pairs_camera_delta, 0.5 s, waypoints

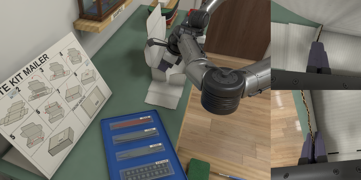R 275 -169 1090, -8 89 45, -95 -21 25, 3. L 118 -97 964, -36 61 71, 32 -63 71, 0. Base. Camera 1451, 0 -75 -66

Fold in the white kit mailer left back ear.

R: position x=+0 y=-1 z=+1 rotation rx=-0.1 ry=+0.3 rz=-0.3 grip=+1 | L: position x=-40 y=-34 z=-11 rotation rx=-6.8 ry=+13.4 rz=-15.0 grip=+1 | base forward=+0 left=+0 turn_left=+0.0
